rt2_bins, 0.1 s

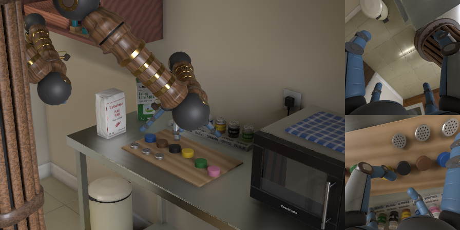R 569 -284 68, 1 0 -100, 93 36 1, 46, tips 0 -33 163, 143 0 160, 0 33 163, -144 0 159. L 439 271 162, 0 0 -100, 0 -100 0, 195, tips 0 110 179, 110 0 179, 0 -110 179, -110 0 179. Camera -1085 -1247 988, 79 47 -40, 52 -86 0

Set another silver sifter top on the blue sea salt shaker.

0 113 134 124 128 128 128 195 128 128 128 128 128 128 128 128 128 128 128 128 128 128 128 128 128 128 0 128 128 128 128 128 128 128 128 128 128 128 128
